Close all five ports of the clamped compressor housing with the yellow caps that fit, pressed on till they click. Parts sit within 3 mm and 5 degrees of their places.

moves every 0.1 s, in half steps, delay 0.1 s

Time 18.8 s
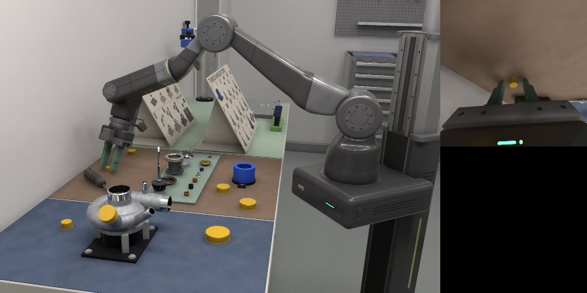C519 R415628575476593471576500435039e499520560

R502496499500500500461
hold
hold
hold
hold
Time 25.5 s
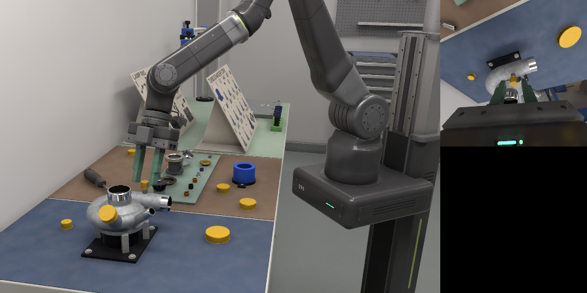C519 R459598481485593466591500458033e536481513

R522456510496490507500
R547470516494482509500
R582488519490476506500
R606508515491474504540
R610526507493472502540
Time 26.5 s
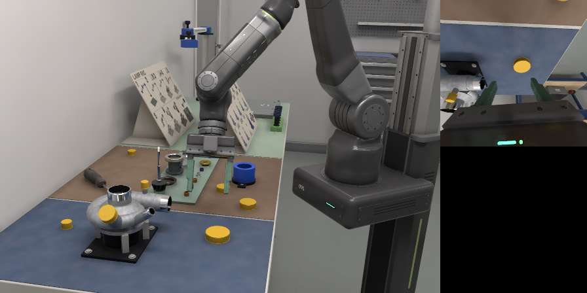C519 R497608483497587452600502497073e546473518

R530554487497484497500
R516526496498492500500
R508508500
hold
hold
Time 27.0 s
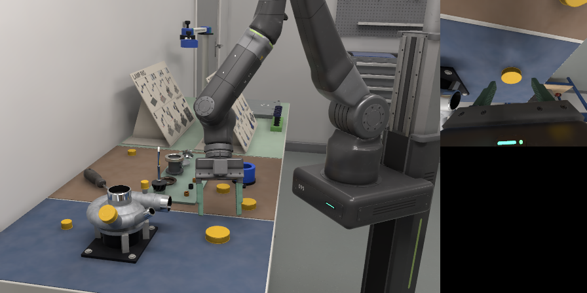C519 R503618481504587450600500508077e536480514

hold
R497520487
R494538474
R495540472
R499530481
R503520488
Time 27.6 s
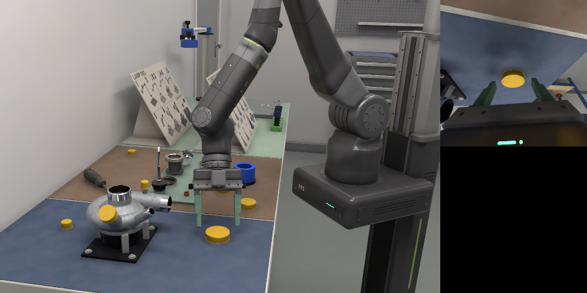C519 R501624476504587450600500508077e532485509

R504512493
hold
hold
hold
R500500500500500500460
R500500500500500500460
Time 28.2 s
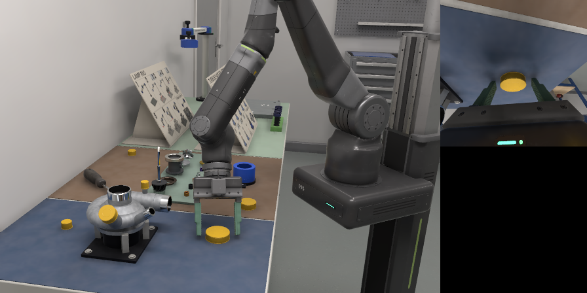C519 R502627474504587450600500508077e530487507

R502498500500500500460
hold
R502498500500500500460
R502500500500500500490
R501490502500500500490
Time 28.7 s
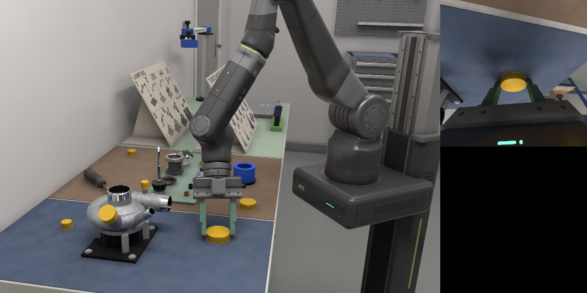C519 R502627474504587450600500508054e530487507

R501472502500500500490
R498454500498498501500
R490442498
R474430497496500501500
R458414493493498502500
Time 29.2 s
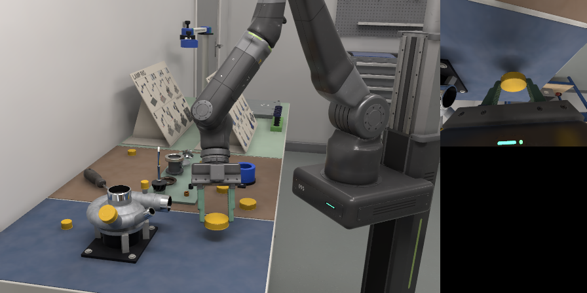C519 R500617474504586449600500509054e535482510

R444406492
R432408491496500501500
R424418491498500501500
R415426493
R410434489
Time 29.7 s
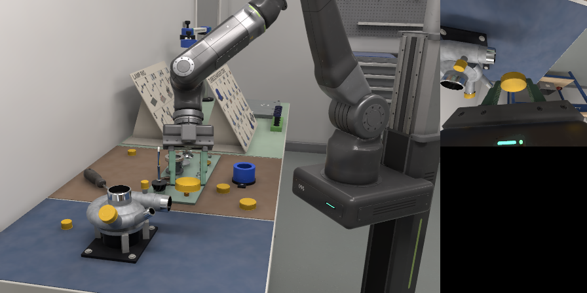C519 R482594472504584446599502510054e543476516

R404444488502502500500
R398460486502502499500
R394482485505502497500
R408500487
R435508487504502501500
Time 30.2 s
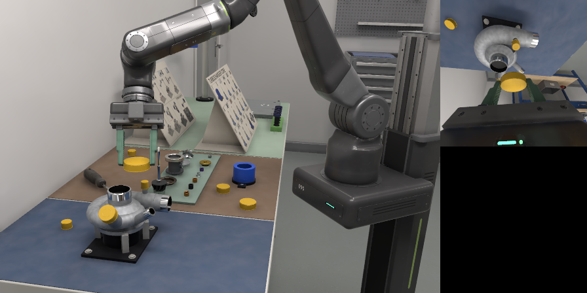C519 R455584468505586449600500509054e533483514

R467510493
R488510497
R498508500500500500500
hold
hold
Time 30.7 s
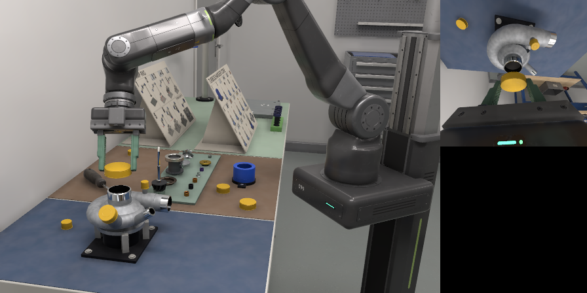C519 R448587467504587450600500508054e526489512

hold
R504526501
R504552501502500500500
R502548500
R502526500
R504516501
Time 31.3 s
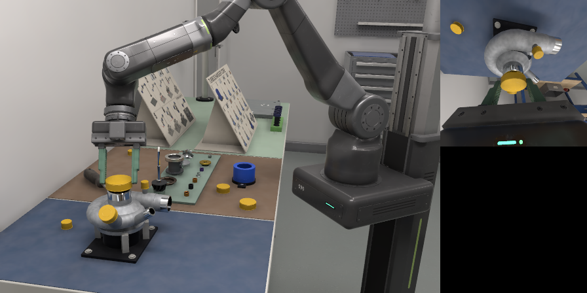C519 R448595467504587451600500509054e523492511

R502516500
R502516500
R502516500
R502514500
R502518500
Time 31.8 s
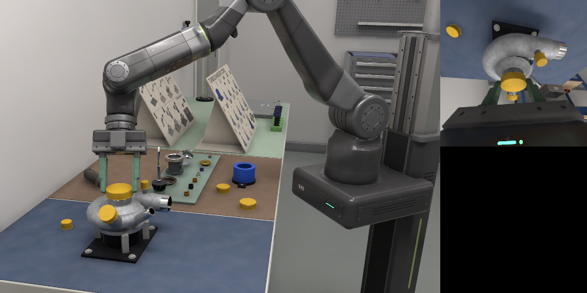C519 R448599467504587451600500508054e521493510

R502518500
R502516500
R502506500
R502496500
R502494500
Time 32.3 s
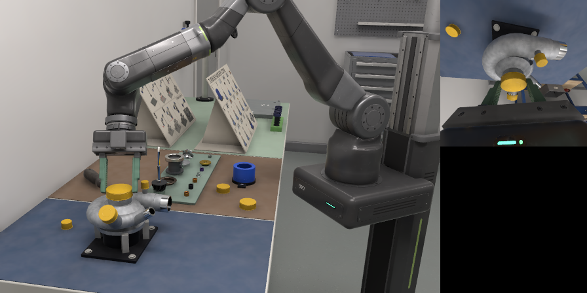C519 R448599467504587450600500508054e521494510

hold
hold
R502494500500500500517
hold
hold
hold
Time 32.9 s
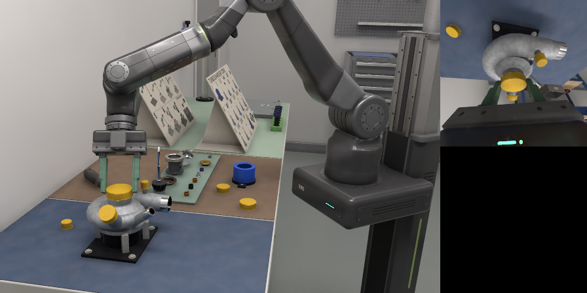C519 R448599467504587451600500508055e521493510

hold
hold
R502488500
R502468500
R493452511
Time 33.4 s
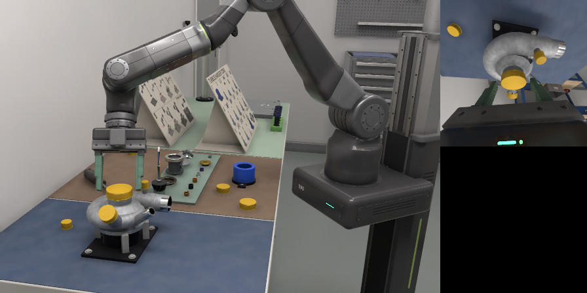C519 R448597467504587451600500508071e522493510

R478448528
R459464547
R438490565
R425516574500500500475
R421532575
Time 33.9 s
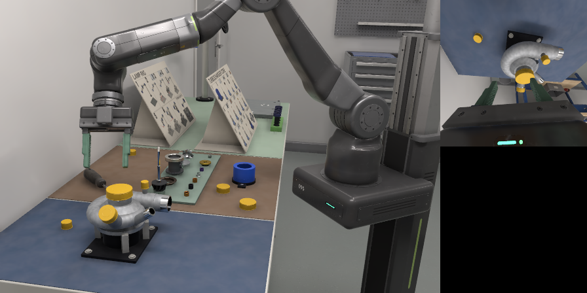C519 R437589478504587451600500508071e520493515

R423544567500498502500
R425556557
R437572537
R454590511
R472590489498502501500
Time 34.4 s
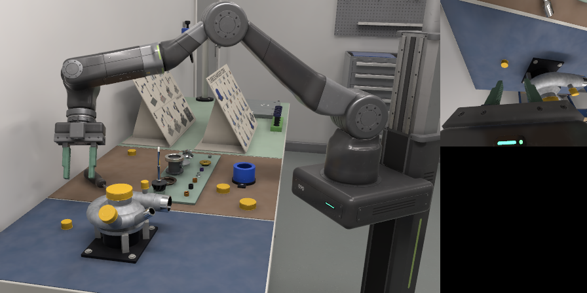C519 R418604492505587451600500510046e503513522

R487572478
R496544483
R501518490
hold
hold
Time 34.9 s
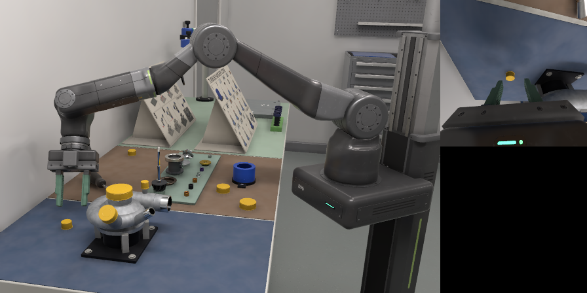C519 R415618489504586450600500509046e496525520

hold
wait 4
R494508490500500498500
R486520482
R489530479
R499528481
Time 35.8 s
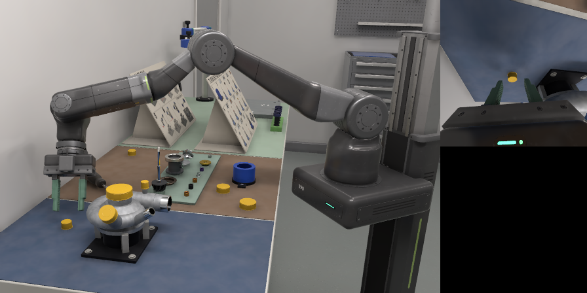C519 R413621486505587450600499509046e495529519

R504522485
R503518488
R502514490
R502510492
hold
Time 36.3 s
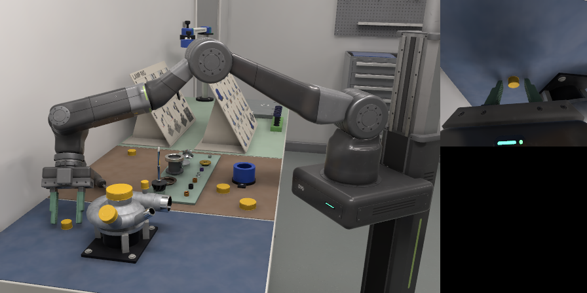C519 R413627483505587450600499509046e494533516

hold
R502498500500500502460
R502498500500500500460
R502498500500500500460
hold
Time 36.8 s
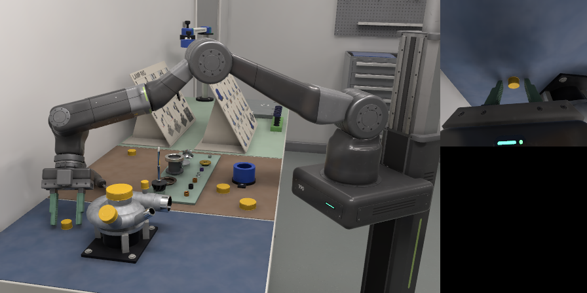C519 R413627483505587450600500509046e494534516

R502498499500500500460
hold
R504496499
R504480501
R502462500
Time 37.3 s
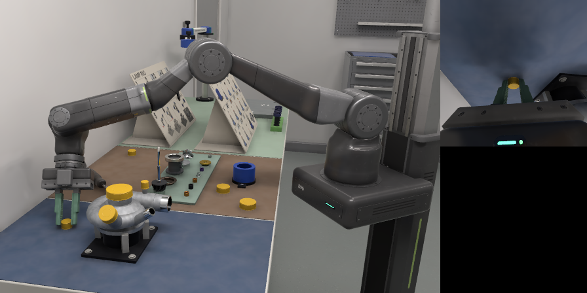C519 R413627483505587450600499509023e494534516

R502446499505498505500
R505434495508494508500
R511412490512492509500
R516398487515490512500
R530398479519488515500
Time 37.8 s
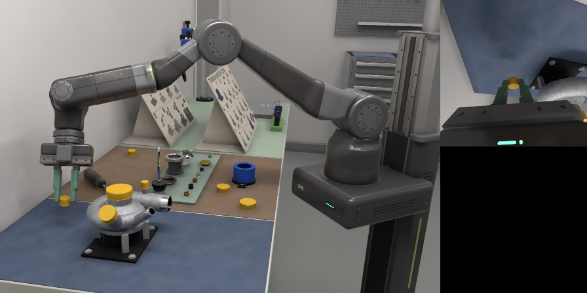C519 R414609482501590456599505513023e499523515

R545406468520486518500
R561424456522484518500
R576442447522482518500
R585458443524482519500
R588466446524480519500
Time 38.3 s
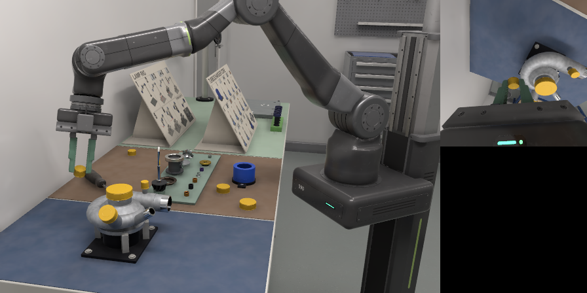C519 R429589471491596473594517529023e516500507

R589476451526480519500
R590486455526478521500
R594498456524476519500
R596506456524476519500
R595512458524476519500
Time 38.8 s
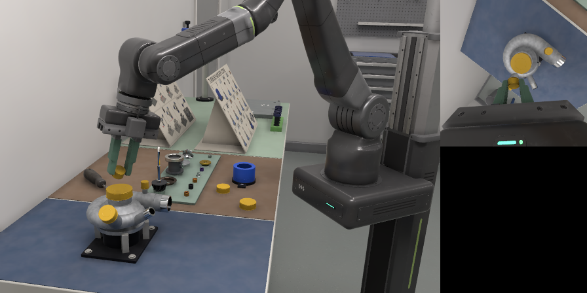C519 R453585458477597492582524552023e538485498

R594516462524476519500
R582530469523474516500
R566542478523474516500
R545542487517480513500
R526532494511488507500
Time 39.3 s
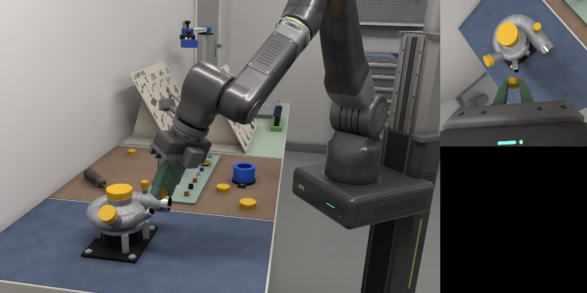C519 R474593449461592506563522574023e552481491

R510520502506494501500
R499510506
hold
hold
hold
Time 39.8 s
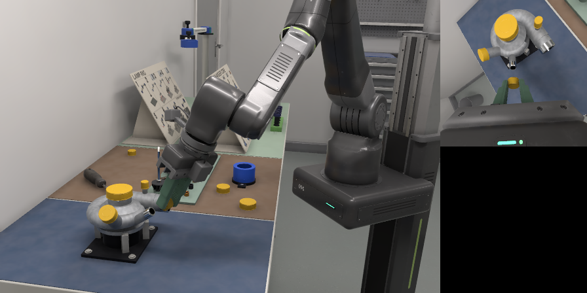C519 R475597449459591508560520577023e552482487

hold
hold
R499500504
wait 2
R501498502
hold
R499500504
R482514514500500502500
R465528522
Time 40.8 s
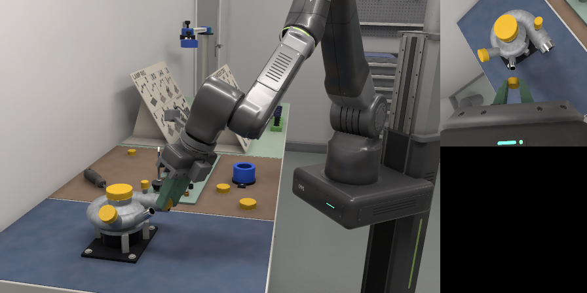C519 R475597450459591508560520577023e552483488

R470528521
R482514512
R489508510
R489508510
R488508507
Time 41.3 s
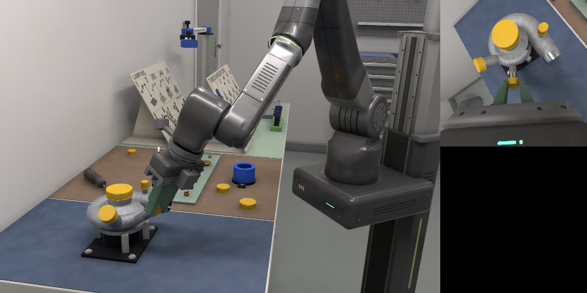C519 R469603453459591508560521577023e546486487

R488508507
R490508508
R490508508
R490508508
R492508506
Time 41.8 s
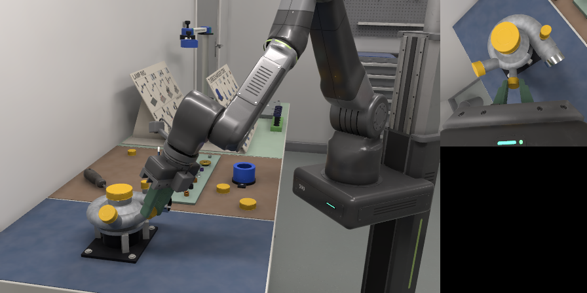C519 R467605454459591507560521578023e544487487

R500502502
R506496500
R506494500
hold
hold
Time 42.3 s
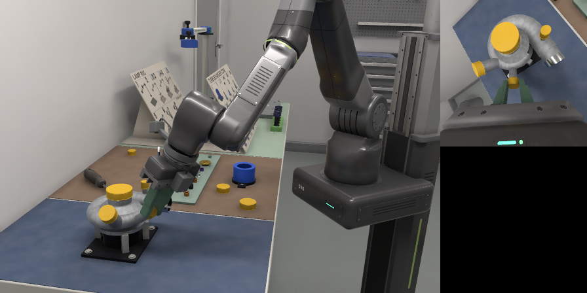C519 R467605454459591508560521577023e545487487

R504494501500500500517
hold
hold
hold
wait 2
R509492496
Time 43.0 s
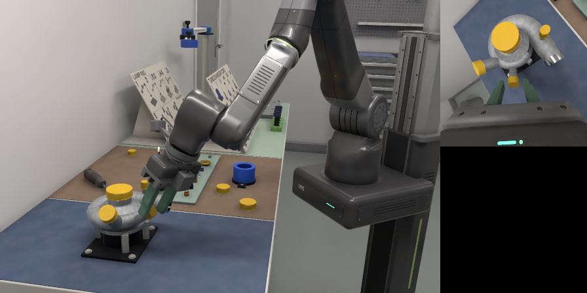C519 R467604454458591507559521578040e545487487

R523480489
R540470488499496496500
R549470494497488489500
R554480516497484481500
R557492544496482474500
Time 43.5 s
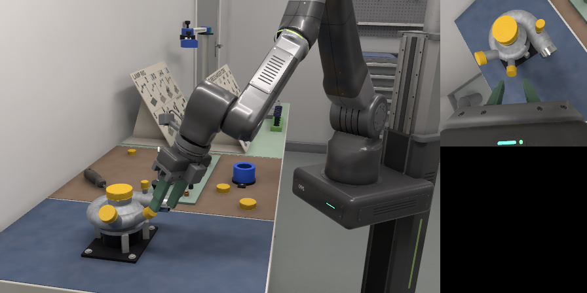C519 R474599452462592505557519580040e551482489

R559506567495482470526
R559520585497482470500
R558526595497482470500
R560528598498480468500
R560528598497480470500
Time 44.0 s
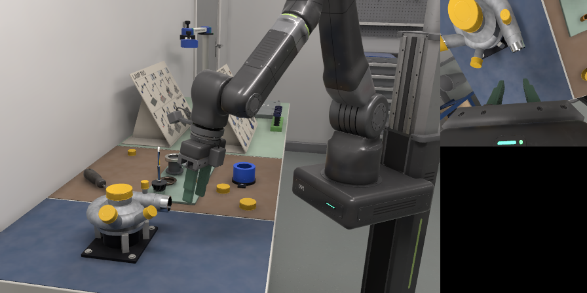C519 R489602470486599498547509588040e553476500

R560530598497482470500
R559530600495482470500
R557530599495482470500
R560530598495482470500
R560532598495480470500
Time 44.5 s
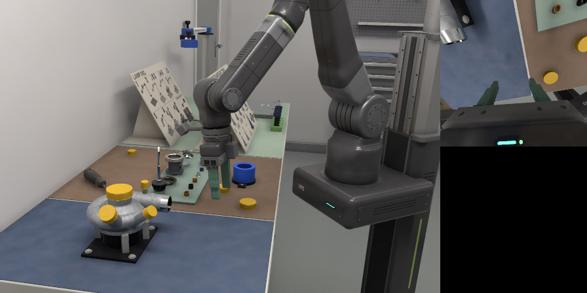C519 R505610496514599494532502595066e547475511

R554530588497482472500
R546526572496486476500
R532516545498490485500
R515506520500494494500
R505500503500498498500
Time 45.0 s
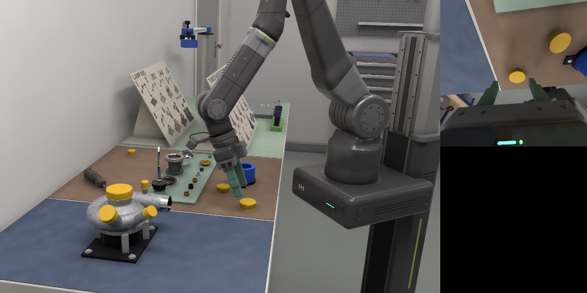C519 R517617516536593493519501598066e537479518

hold
hold
hold
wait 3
R510522501
R520542503
